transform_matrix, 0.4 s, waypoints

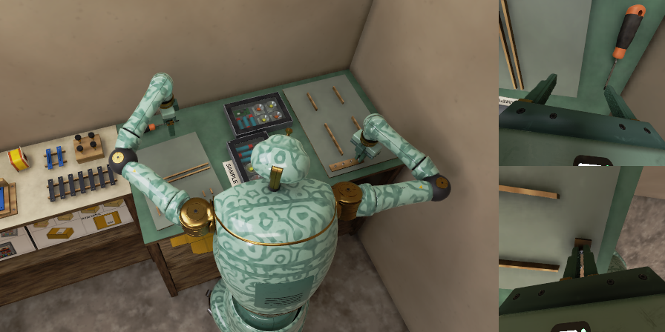R 406 -417 830, 0 -1 -100, -85 -53 0, 8. L 599 320 908, 0 0 -100, 98 21 0, 90. Base. Camera -387 210 2138, 52 -12 -85, -14 -99 5
right matrix: 0.527 -0.850 0.004 0.406 -0.850 -0.527 -0.006 -0.417 0.008 0.000 -1.000 0.830; gripper: 0.008
left matrix: -0.210 0.978 -0.004 0.599 0.978 0.210 0.002 0.320 0.003 -0.003 -1.000 0.908; gripper: 0.090
base: 0.000 0.000 0.000

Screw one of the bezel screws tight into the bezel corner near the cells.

right matrix: 0.541 -0.841 0.004 0.409 -0.841 -0.541 -0.006 -0.412 0.007 0.000 -1.000 0.855; gripper: 0.000
